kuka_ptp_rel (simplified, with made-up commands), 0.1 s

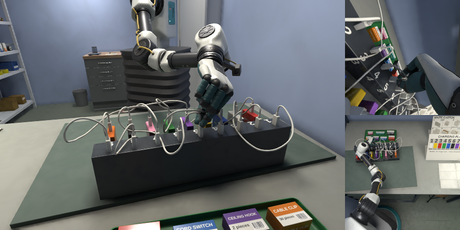R joints 25 41 66 -12 -71 24, 441 -697 162, -31 -48 -82, 72 -68 13, 0, tips 15 37 125, 18 52 126, 7 44 70, -10 40 62, -21 40 56. Torso joints 423. Base. Camera 547 -1096 347, -37 84 -39, 92 40 -2

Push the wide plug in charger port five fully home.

PTP_REL {A1 -0.37, A2 0.07, A3 0.03, A4 0.23, A5 0.31, A6 0.36}
SET_middle({middle_x 0.0, middle_y 0.1, middle_z -1.8})
SET_ring({ring_x 0.0, ring_y 0.0, ring_z -1.3})
